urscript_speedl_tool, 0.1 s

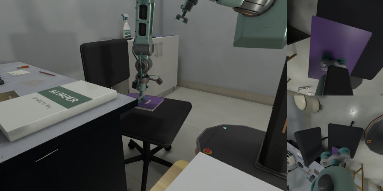R 215 -24 1073, -43 90 5, 90 43 -11, 40. L -30 354 815, -13 99 6, 46 1 89, 0. Camera 926, -1 37 93, 100 3 0

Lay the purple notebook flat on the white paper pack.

speedl(in_tool([0.000, 0.000, 0.000, 0.00, 0.00, 0.00]), a=5) # right
rq_move(0) # right
speedl(in_tool([0.004, -0.022, -0.045, 0.00, 0.06, -0.13]), a=5) # left
rq_move(255) # left
